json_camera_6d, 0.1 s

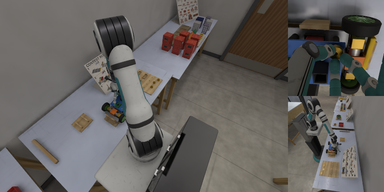R -188 -22 955, 0 59 81, 99 -9 6, 12, tips 0 -14 146, 112 -36 130, 9 11 147, -10 10 146, -113 -37 129. Base. Camera 1735, 0 -59 -81
{"arm": {"position": [-0.188, -0.022, 0.955], "rotation": [-0.108, -0.806, 0.583, 0.994, -0.090, 0.061], "gripper": 0.012, "thumb": [0.000, -0.014, 0.146], "index": [0.112, -0.036, 0.130], "middle": [0.009, 0.011, 0.147], "ring": [-0.010, 0.010, 0.146], "little": [-0.113, -0.037, 0.129]}, "base": [0.000, 0.000, 0.000]}

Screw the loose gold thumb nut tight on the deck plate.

{"arm": {"position": [-0.187, -0.019, 0.956], "rotation": [0.355, -0.757, 0.548, 0.935, 0.285, -0.211], "gripper": 0.013, "thumb": [0.000, -0.014, 0.147], "index": [0.114, -0.036, 0.129], "middle": [0.008, 0.011, 0.147], "ring": [-0.010, 0.010, 0.146], "little": [-0.114, -0.036, 0.129]}, "base": [0.000, 0.000, 0.000]}
